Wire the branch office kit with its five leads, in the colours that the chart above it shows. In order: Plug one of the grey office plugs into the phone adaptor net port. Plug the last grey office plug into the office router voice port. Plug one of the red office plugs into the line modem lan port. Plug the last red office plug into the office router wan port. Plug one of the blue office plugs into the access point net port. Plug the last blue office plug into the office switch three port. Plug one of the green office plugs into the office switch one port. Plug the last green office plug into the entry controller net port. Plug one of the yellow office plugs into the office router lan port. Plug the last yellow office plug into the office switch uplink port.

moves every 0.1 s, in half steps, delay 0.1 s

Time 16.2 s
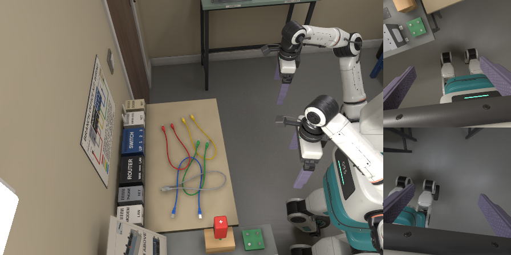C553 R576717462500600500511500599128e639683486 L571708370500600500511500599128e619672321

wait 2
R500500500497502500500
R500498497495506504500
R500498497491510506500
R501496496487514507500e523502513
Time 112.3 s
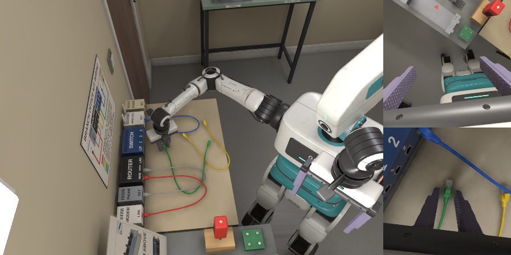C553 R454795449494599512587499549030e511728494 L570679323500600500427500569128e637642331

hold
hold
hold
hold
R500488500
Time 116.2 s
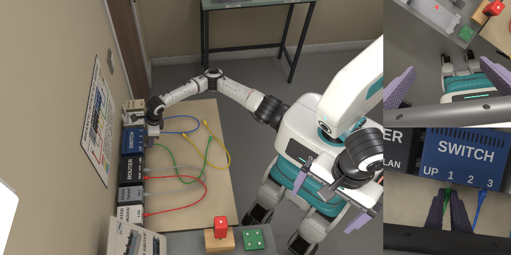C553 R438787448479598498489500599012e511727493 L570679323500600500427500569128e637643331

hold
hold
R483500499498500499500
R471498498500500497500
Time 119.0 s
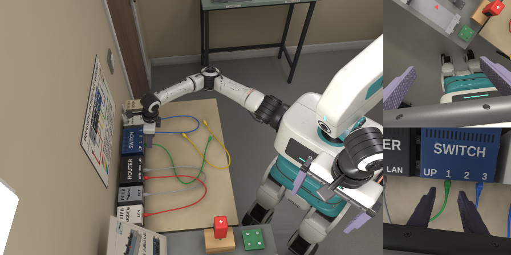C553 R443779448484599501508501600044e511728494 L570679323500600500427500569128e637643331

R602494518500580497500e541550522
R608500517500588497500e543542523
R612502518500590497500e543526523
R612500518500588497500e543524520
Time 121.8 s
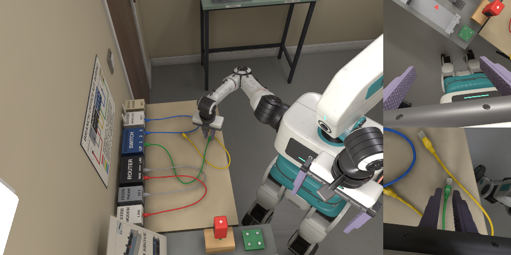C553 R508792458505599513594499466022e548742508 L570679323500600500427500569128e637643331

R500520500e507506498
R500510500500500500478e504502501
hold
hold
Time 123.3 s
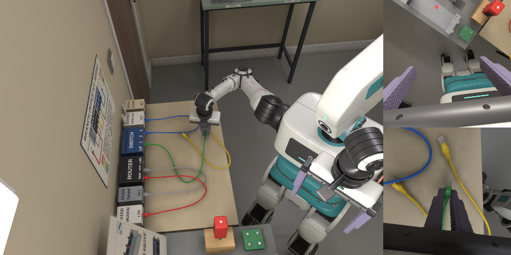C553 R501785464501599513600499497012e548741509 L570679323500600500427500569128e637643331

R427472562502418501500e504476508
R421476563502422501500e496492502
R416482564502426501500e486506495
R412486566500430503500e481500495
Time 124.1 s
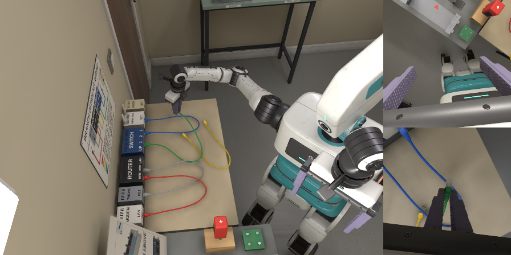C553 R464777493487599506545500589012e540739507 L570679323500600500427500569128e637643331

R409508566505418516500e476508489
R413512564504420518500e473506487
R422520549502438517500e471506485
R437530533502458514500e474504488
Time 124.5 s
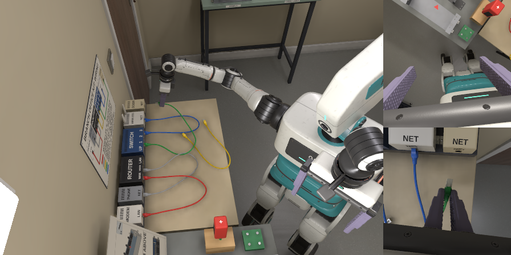C553 R446780506475597496491502600012e533740504 L570679323500600500427500569128e637643331

R458530516503478510500
R475522503502494507500
R488512499
R497504500500500503500
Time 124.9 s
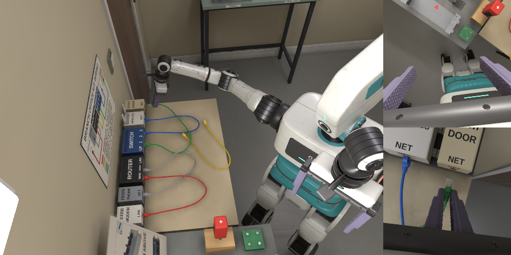C553 R439785508471596494482500598012e531741503 L570679323500600500427500569128e637643331

R500502500
hold
hold
R486504499
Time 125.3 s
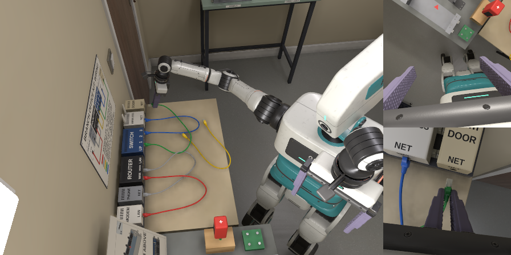C553 R439785508470595494481500598012e531741503 L570679323500600500427500569128e637643331

R476506499499500502500
R476506499
R483504499
R488504499502500501500
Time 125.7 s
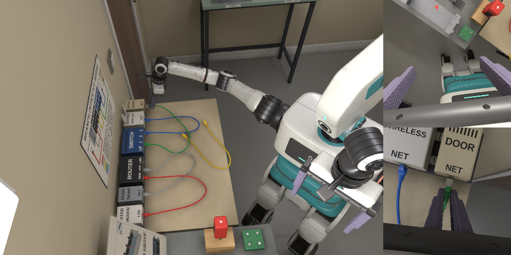C553 R435786508470595494482501598012e527740501 L570679323500600500427500569128e637643331

R493508500
R494510501
R496512502
R495508506500500500500
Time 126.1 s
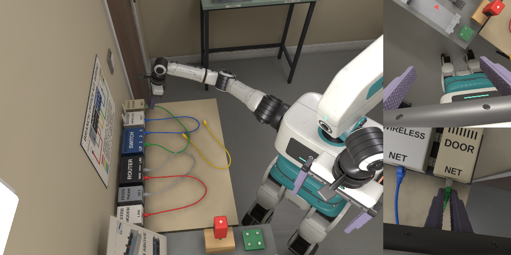C553 R434787508469595494482500598012e527740501 L570679323500600500427500569128e637643331

R496504512501502496500
R494500511503508490500
R493496502505512484500
R490496497503514482500
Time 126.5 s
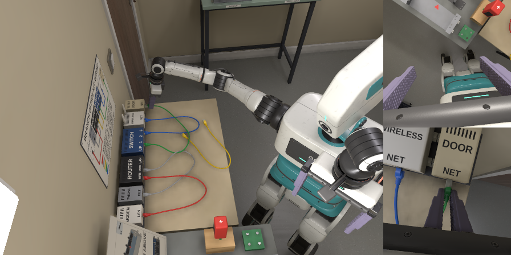C553 R434787508476597496485500599012e522736500 L570679323500600500427500569128e637643331

R488498493503514487500
R489500494502508494500
R492500497
hold
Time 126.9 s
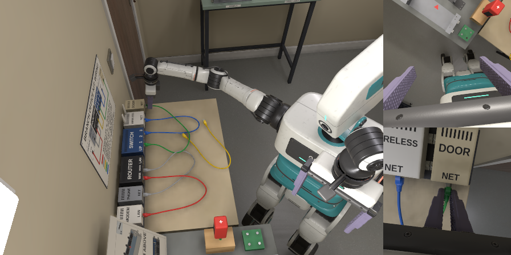C553 R433786507483599499492500600012e518732498 L570679323500600500427500569128e637643331

hold
R482502497500500500500
R472502497
R468504496498500509500
R467506497499498517500
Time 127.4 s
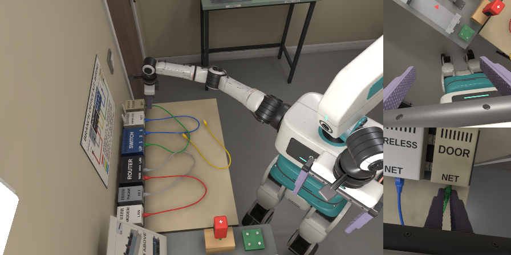C553 R432786507485599499492500600012e515730496 L571679323500600500427500569128e637643331

R474504498500498507500
R477500497500500497500
R484502498501500498500
R492502497
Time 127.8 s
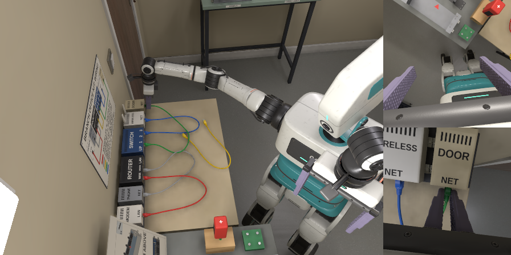C553 R431786507486599498492500600012e514729495 L570679323500600500427500569128e637643331

R498502499
R501500498
R501500498
hold
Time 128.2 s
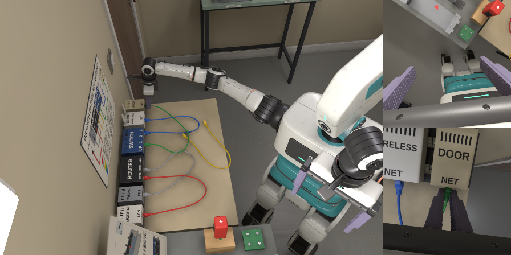C553 R431786507484599499492500600012e516731497 L570679323500600500427500569128e637643331

hold
R500500497
R498500499500500500510
hold
R498502499
hold
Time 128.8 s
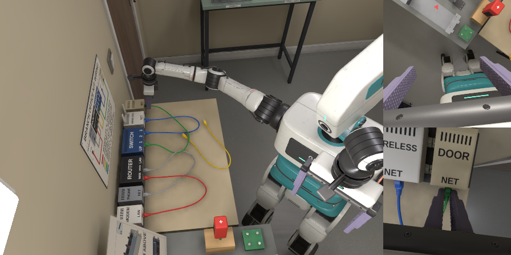C553 R431786507484599499492500600012e516731497 L570679323500600500427500569128e637643331

hold
hold
R500496500
R503484500
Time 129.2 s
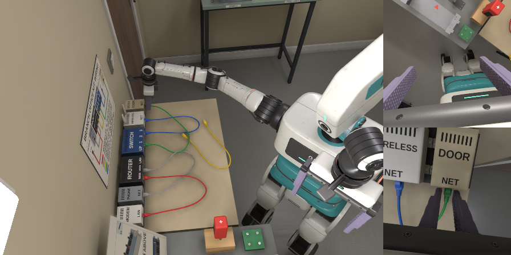C553 R431786507484599499492500600022e516731497 L570679323500600500427500569128e637643331

R509472494500502500522
R526464479500512497500
R548464461500522497500
R568476441501534498500e549538522
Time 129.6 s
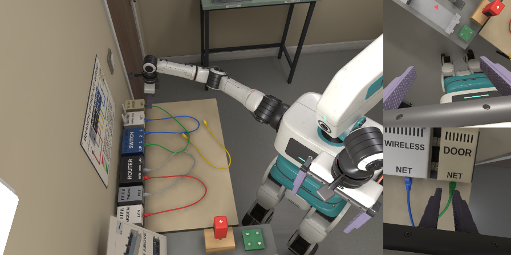C553 R437779502484599500501500600041e519734498 L570679323500600500427500569128e637643331

R582490426501544498500e553542520
R588494418498548499500e546540512
R588496414497548498500e538528509
R590498415496546495500e533516510
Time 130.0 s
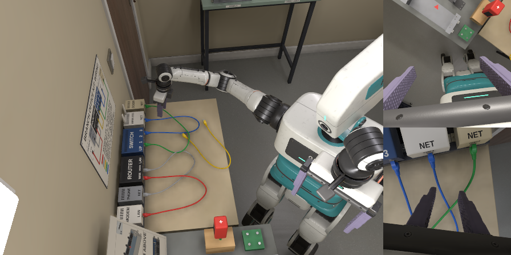C553 R455777485485599507535499594044e530742502 L570679323500600500427500569128e637643331

R589498417496546495500e524502511
R586500420497546498500e518498509
R580504425497542498500e510492507
R559510442496532495500e502494504
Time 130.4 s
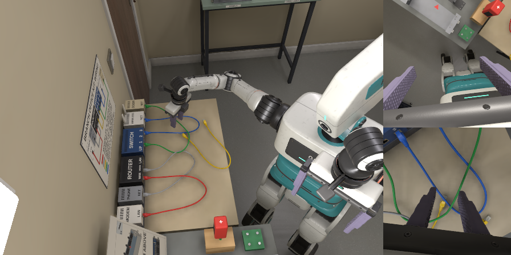C553 R474776468488599510564500577044e535742504 L570679323500600500427500569128e637643331

R537514465498520496500
R516510482
hold
R501500498
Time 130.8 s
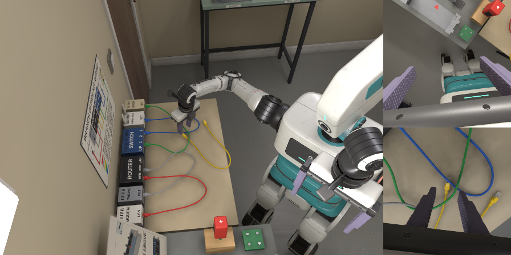C553 R479778463490599511571500571044e535742504 L570679323500600500427500569128e637643331

R500500500498500499500
R500500500498500499470
hold
hold
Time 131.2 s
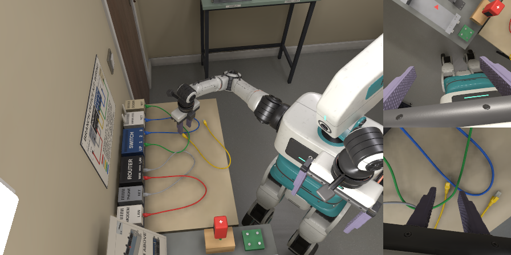C553 R479778463491599510571500571032e535742504 L570679323500600500427500569128e637643331

hold
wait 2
R501500498
R509502489498504499500
R520506477497510498500
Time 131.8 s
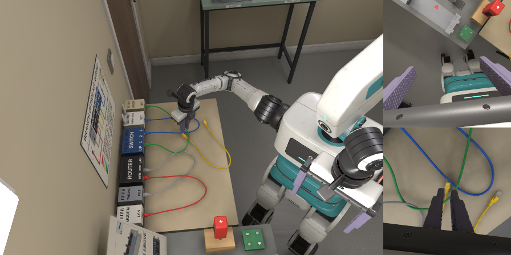C553 R479778463491599510571500570014e534742504 L570679323500600500427500569128e637643331

R534508463495516496500e497498500
R542512454494520495500
R540518455494518495500
R531528463495514496500
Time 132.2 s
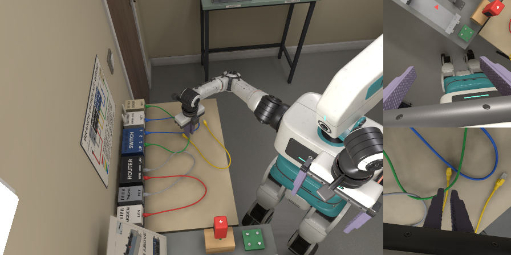C553 R487781454495600507579500561014e534743503 L570679323500600500427500569128e637643331

R519540479497508498500
R509548492
R504546498
R500538500
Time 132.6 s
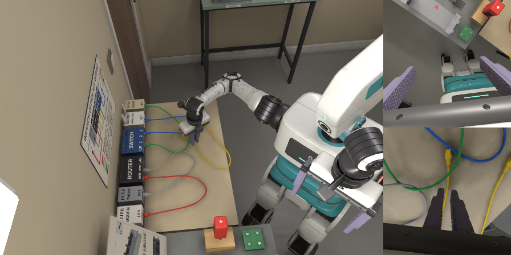C553 R490790450496600506582500557014e537745504 L570679323500600500427500569128e637643331

R499526502
R500514500500500500486
R500506500
hold
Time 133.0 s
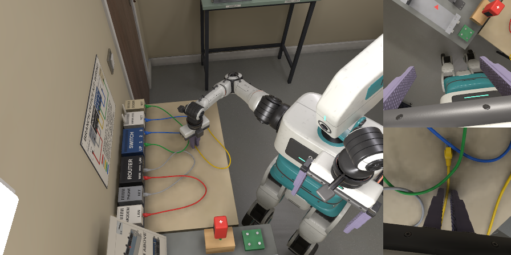C553 R490795450497600505582500557014e538745504 L570679323500600500427500569128e637643331

hold
hold
hold
R501500498e500492503
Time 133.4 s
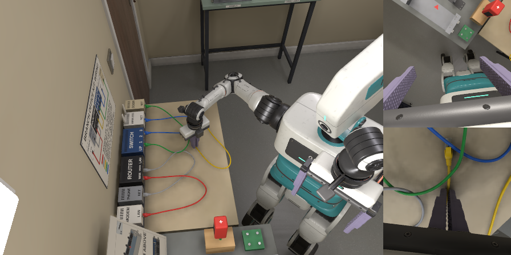C553 R490795451496600505582500557004e538745504 L570679323500600500427500569128e637643331

R506500495
R514500491
R525500484
R531498479
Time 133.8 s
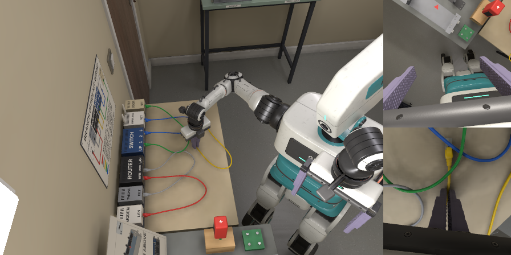C553 R492795449496600505582500557004e538745504 L570679323500600500427500569128e637643331

R535498477
R537498475
R537498475
R533498477
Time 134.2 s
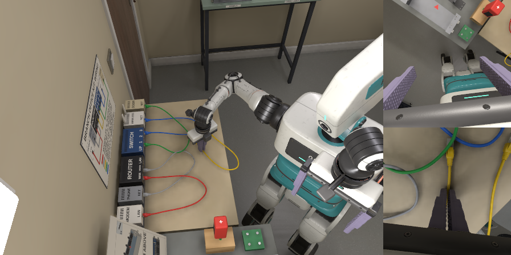C553 R500794444496600506582500557004e538745504 L570679323500600500427500569128e637643331

R525500481
R515502487500500497524
hold
R501500498
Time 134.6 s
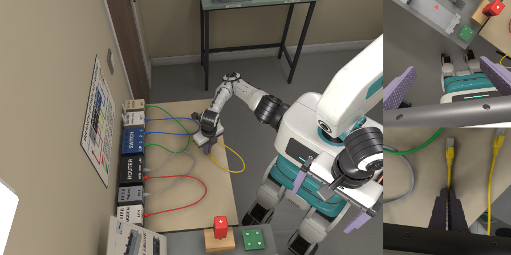C553 R505794440497600506582499557004e536745503 L570679323500600500427500569128e637643331

hold
hold
hold
hold
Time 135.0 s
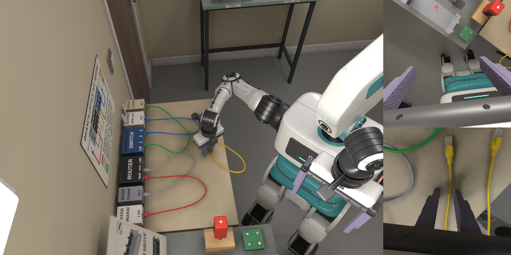C553 R505794440497600505582499557028e536745503 L570679323500600500427500569128e637643331

hold
hold
R497500508500494503500
R492500514502488504500
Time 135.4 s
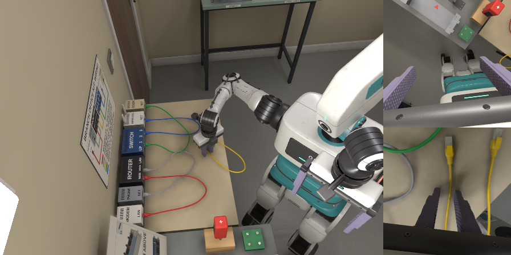C553 R505794441496600505581500558028e537745504 L570679323500600500427500569128e637643331

R487500523505482504500
R480500530505476504500e519490512
R474500533505474504500
R476500532504476505500
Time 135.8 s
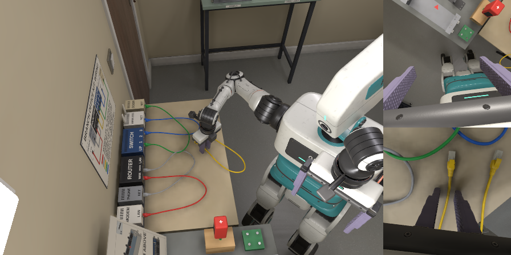C553 R500794447493599508570500571028e541744506 L570679323500600500427500569128e637643331

R475500526504484505500
R477500523503492502500
R478500519
R479500517
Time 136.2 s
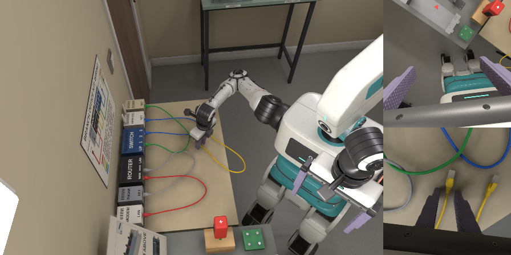C553 R495794452490599509564500577028e544744507 L570679323500600500427500569128e637643331

R485500513
R491500508
R495500504
hold
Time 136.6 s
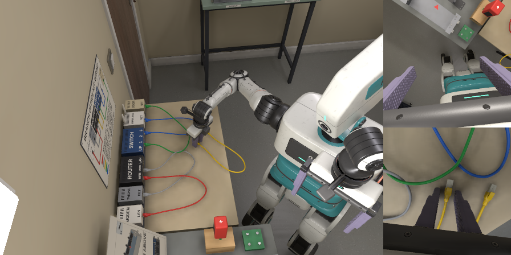C553 R493794454490599509564500576028e544744507 L570679323500600500427500569128e637643331

hold
hold
R500500500500500500472
hold
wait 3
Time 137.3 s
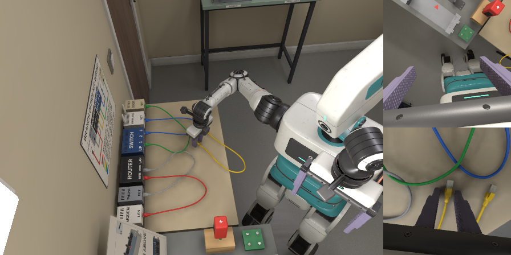C553 R493794454490599509564500576014e544744507 L570679323500600500427500569128e637643331

hold
hold
hold
R501488498
R500472497
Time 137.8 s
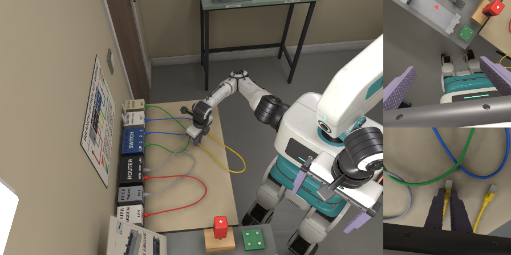C553 R493794454490599509565500576012e544744507 L570679323500600500427500569128e637643331

R495454494500496500500
R486444489500490500500
R464446475502478501500e440470489
R439456461503464502500e424456484
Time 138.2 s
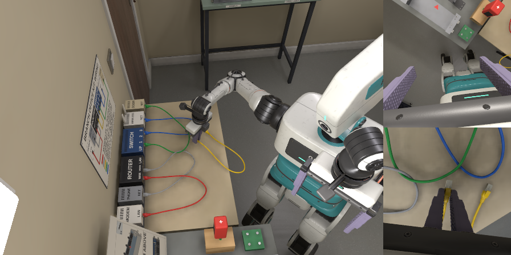C553 R491784452489599508560501580012e535741505 L570679323500600500427500569128e637643331

R422472448502456504500e421454478
R412486440501450506500e426456471
R409496438500446507500e434462467
R409500435500446507500e442464468
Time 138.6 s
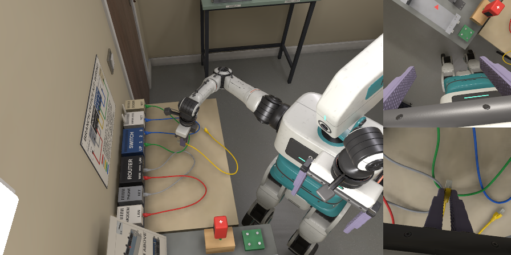C553 R473778440484599505529500596012e518731498 L570679323500600500427500569128e637643331

R409502435498446509500
R411506439498448509500
R424516454498460509500
R438524470498474509500
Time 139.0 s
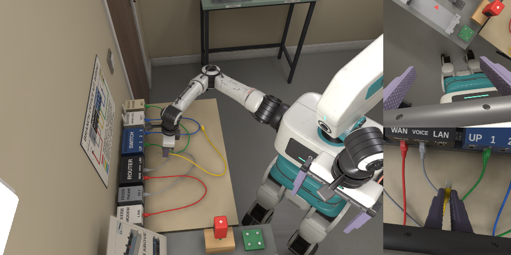C553 R453779427479598498490500599012e507721491 L570679323500600500427500569128e637643331

R459526484498488509500
R476524495498496506500
hold
hold
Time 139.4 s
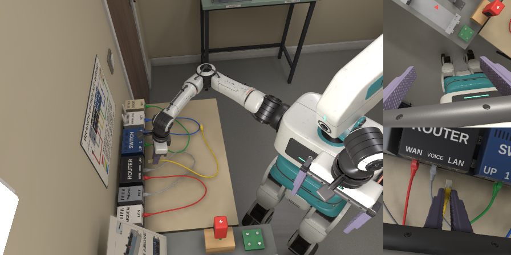C553 R446784423475597495481500598012e505719489 L570679323500600500427500569128e637643331

hold
hold
R487506500499502504500
R476512499
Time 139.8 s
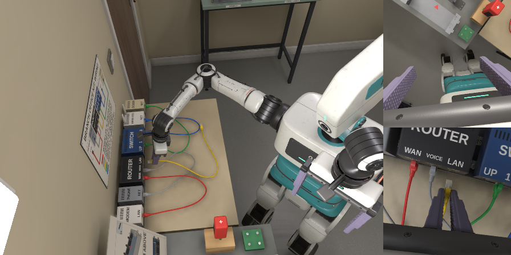C553 R445785424473596495482500598012e505719489 L570679323500600500427500569128e637643331

R474508498499500504500
R481504498
R488506499
R493508500
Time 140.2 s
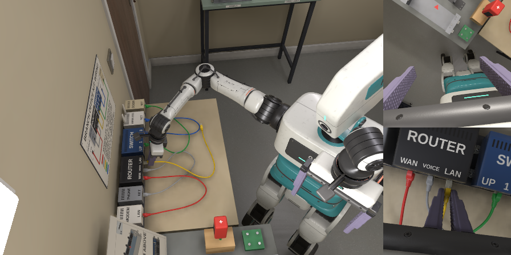C553 R441786423472596494482500598012e504717487 L570679323500600500427500569128e637643331

R494510501
R495512504
R494508508500502500500
R493504512501504496500
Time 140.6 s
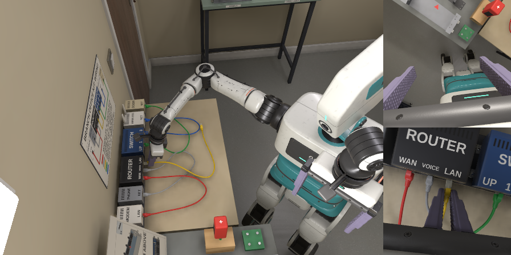C553 R441787423472596494482501598012e504718488 L570679323500600500427500569128e637643331

R493500512503508490500
R494496505505512484500
R490496500505514484500
R486498495504514488500e475458461
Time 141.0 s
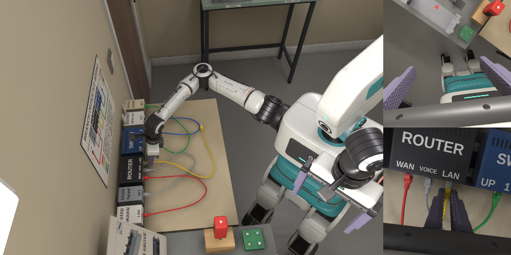C553 R440786423483598497488501599012e500713482 L570679323500600500427500569128e637643331

R488498496502510494500
hold
hold
hold
R481500498500500500500
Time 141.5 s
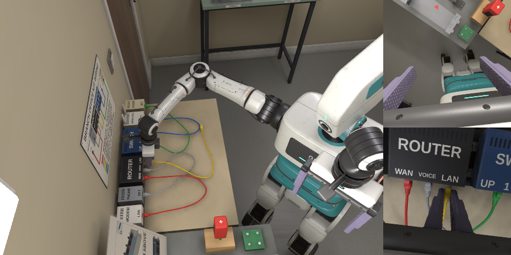C553 R439786423486599499492500600012e498709479 L570679323500600500427500569128e638642331

R471500498
R468504498498500509500
R468506498499500517500
R473504499498500509500
